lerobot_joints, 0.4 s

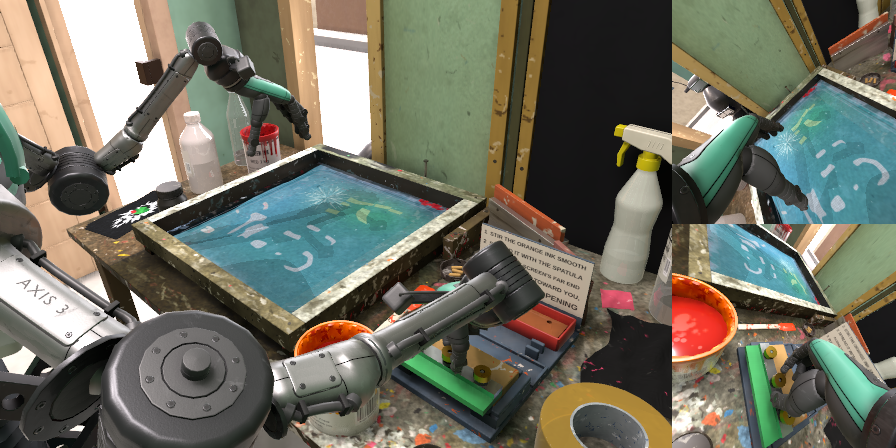R joints 44 61 -47 76 103 -58 -62, 522 -353 80, 0 1 -100, 54 84 1, 18, tips 15 23 125, 15 70 125, 6 43 74, -10 41 66, -21 39 59. L joints 38 7 -18 107 5 -99 20, 555 125 234, 0 0 -100, -100 0 0, 96, tips 15 12 123, 21 -106 124, 4 -106 125, -13 -107 122, -28 -104 102. Torso joints 259. Base. Camera 118 -705 597, 48 72 -51, 81 -58 -7
{"right_j1.pos": 44.1, "right_j2.pos": 60.9, "right_j3.pos": -47.2, "right_j4.pos": 75.7, "right_j5.pos": 102.5, "right_j6.pos": -58.0, "right_j7.pos": -62.0, "right_grip.pos": 19, "right_thumb_x.pos": 14.7, "right_thumb_y.pos": 23.5, "right_thumb_z.pos": 124.5, "right_index_x.pos": 15.4, "right_index_y.pos": 69.6, "right_index_z.pos": 125.3, "right_middle_x.pos": 6.5, "right_middle_y.pos": 43.1, "right_middle_z.pos": 74.1, "right_ring_x.pos": -9.9, "right_ring_y.pos": 40.6, "right_ring_z.pos": 65.7, "right_little_x.pos": -20.9, "right_little_y.pos": 38.8, "right_little_z.pos": 59.5, "left_j1.pos": 37.8, "left_j2.pos": 7.2, "left_j3.pos": -18.3, "left_j4.pos": 106.7, "left_j5.pos": 5.1, "left_j6.pos": -99.2, "left_j7.pos": 19.7, "left_grip.pos": 100, "left_thumb_x.pos": 15.0, "left_thumb_y.pos": 12.0, "left_thumb_z.pos": 123.1, "left_index_x.pos": 21.1, "left_index_y.pos": -105.7, "left_index_z.pos": 124.2, "left_middle_x.pos": 4.0, "left_middle_y.pos": -106.2, "left_middle_z.pos": 125.3, "left_ring_x.pos": -12.6, "left_ring_y.pos": -106.9, "left_ring_z.pos": 121.5, "left_little_x.pos": -28.1, "left_little_y.pos": -104.4, "left_little_z.pos": 102.2, "t1.pos": 258.7, "forward.pos": 0.0, "left.pos": 0.0, "turn_left.pos": 0.0}

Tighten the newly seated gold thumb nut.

{"right_j1.pos": 56.7, "right_j2.pos": 46.9, "right_j3.pos": -49.2, "right_j4.pos": 52.3, "right_j5.pos": 101.6, "right_j6.pos": -86.4, "right_j7.pos": -99.9, "right_grip.pos": 19, "right_thumb_x.pos": 14.6, "right_thumb_y.pos": 23.6, "right_thumb_z.pos": 124.5, "right_index_x.pos": 15.3, "right_index_y.pos": 68.9, "right_index_z.pos": 125.2, "right_middle_x.pos": 6.4, "right_middle_y.pos": 43.2, "right_middle_z.pos": 74.4, "right_ring_x.pos": -9.9, "right_ring_y.pos": 40.5, "right_ring_z.pos": 64.9, "right_little_x.pos": -21.4, "right_little_y.pos": 39.0, "right_little_z.pos": 59.0, "left_j1.pos": 37.7, "left_j2.pos": 7.1, "left_j3.pos": -18.3, "left_j4.pos": 106.9, "left_j5.pos": 5.0, "left_j6.pos": -99.4, "left_j7.pos": 19.8, "left_grip.pos": 100, "left_thumb_x.pos": 15.0, "left_thumb_y.pos": 12.0, "left_thumb_z.pos": 123.1, "left_index_x.pos": 21.1, "left_index_y.pos": -105.7, "left_index_z.pos": 124.2, "left_middle_x.pos": 4.0, "left_middle_y.pos": -106.2, "left_middle_z.pos": 125.3, "left_ring_x.pos": -12.6, "left_ring_y.pos": -106.9, "left_ring_z.pos": 121.5, "left_little_x.pos": -28.1, "left_little_y.pos": -104.4, "left_little_z.pos": 102.2, "t1.pos": 258.7, "forward.pos": 0.0, "left.pos": 0.1, "turn_left.pos": 0.0}
